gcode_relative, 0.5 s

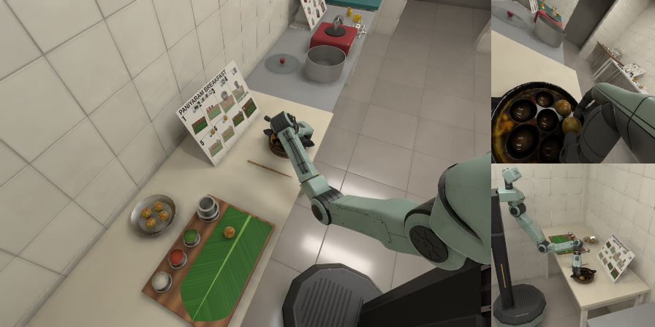R 496 -468 43, -2 -4 -100, -43 -90 4, 19, tips 22 29 128, 23 80 131, 8 54 78, -13 50 69. Base. Camera 305 324 950, 31 -51 -80, -88 -46 -4

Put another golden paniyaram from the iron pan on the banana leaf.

G91 G1 X-0.1 Y0.0 Z11.7 A0.0 B0.0 C0.0 S15.0
